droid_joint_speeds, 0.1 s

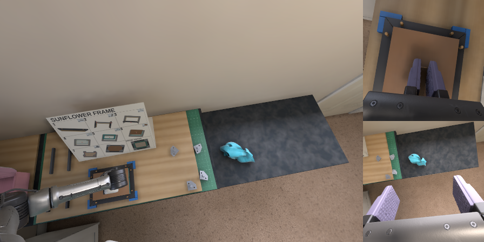R joints 62 120 -36 144 -69 65 12, 277 -401 674, 52 12 -85, 34 -94 8, 94. L joints 1 48 -65 100 17 -95 -8, 162 378 62, -21 58 -79, 94 34 0, 13. Torso joints 727. Base. Head 10 68. Camera 215 10 933, 36 6 -93, 17 -99 0

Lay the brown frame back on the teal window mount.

[0.00, 0.00, 0.00, 0.00, 0.00, 0.00, 0.00, 0.00, 0.00, -0.04, -0.01, -0.08, -0.02, 0.04, -0.01, 0.93, 0.000, 0.000, 0.000, 0.00, 0.00, 0.00]
